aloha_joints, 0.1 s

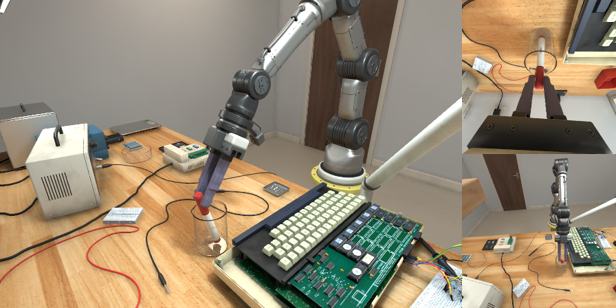R joints -39 1 29 99 2 20 -1, 375 312 129, 39 34 -85, -64 77 1, 19. Camera 284 741 407, 7 -92 -39, -100 -7 -3
[-0.688, 0.014, 0.502, 1.727, 0.030, 0.353, -0.024, 0.24]

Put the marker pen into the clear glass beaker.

[-0.687, 0.015, 0.508, 1.732, 0.033, 0.341, -0.028, 0.00]
